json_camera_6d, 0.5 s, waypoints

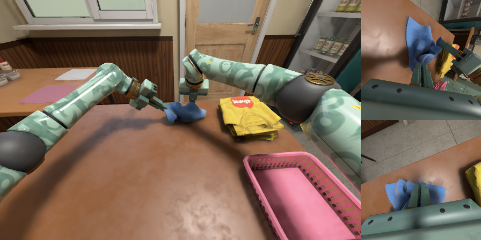R 56 -91 616, 3 41 91, 100 6 -6, 4. L -69 -53 550, 73 40 56, 68 -54 -50, 4. Base. Head -6 40. Camera 390, 0 -77 -64
{"right": {"position": [0.056, -0.091, 0.616], "rotation": [0.076, -0.912, 0.403, 0.997, 0.056, -0.059], "gripper": 0.004}, "left": {"position": [-0.069, -0.053, 0.550], "rotation": [-0.097, -0.741, 0.665, 0.680, -0.537, -0.500], "gripper": 0.004}, "base": [0.000, 0.000, 0.000], "head": [-0.100, 0.699]}

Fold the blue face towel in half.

{"right": {"position": [0.048, -0.105, 0.573], "rotation": [0.071, -0.900, 0.430, 0.997, 0.059, -0.041], "gripper": 0.006}, "left": {"position": [-0.093, -0.067, 0.515], "rotation": [0.063, -0.823, 0.564, 0.698, -0.368, -0.614], "gripper": 0.001}, "base": [0.000, 0.000, 0.000], "head": [-0.101, 0.699]}
